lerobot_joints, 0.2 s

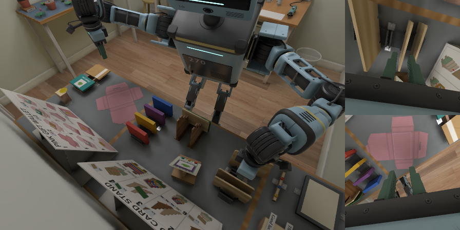R joints 155 76 -93 113 -69 115 73, 382 -409 299, 0 0 -100, -52 -85 0, 28. L joints 125 47 -91 85 94 -94 -61, 578 309 142, 0 -1 -100, 99 -15 0, 22. Torso joints 373. Base. Camera 890 211 785, -54 -29 -79, -44 90 -3
{"right_j1.pos": 155.1, "right_j2.pos": 76.3, "right_j3.pos": -92.9, "right_j4.pos": 113.1, "right_j5.pos": -68.6, "right_j6.pos": 115.4, "right_j7.pos": 73.0, "right_grip.pos": 26, "left_j1.pos": 125.2, "left_j2.pos": 46.8, "left_j3.pos": -90.8, "left_j4.pos": 84.5, "left_j5.pos": 94.1, "left_j6.pos": -93.5, "left_j7.pos": -60.9, "left_grip.pos": 20, "t1.pos": 373.4, "forward.pos": 0.0, "left.pos": 0.0, "turn_left.pos": 0.0}

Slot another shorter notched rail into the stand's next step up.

{"right_j1.pos": 155.1, "right_j2.pos": 76.3, "right_j3.pos": -92.8, "right_j4.pos": 113.1, "right_j5.pos": -68.6, "right_j6.pos": 115.5, "right_j7.pos": 72.9, "right_grip.pos": 26, "left_j1.pos": 123.2, "left_j2.pos": 46.8, "left_j3.pos": -91.1, "left_j4.pos": 82.7, "left_j5.pos": 92.4, "left_j6.pos": -91.5, "left_j7.pos": -62.9, "left_grip.pos": 20, "t1.pos": 373.4, "forward.pos": 0.1, "left.pos": 0.0, "turn_left.pos": 0.0}
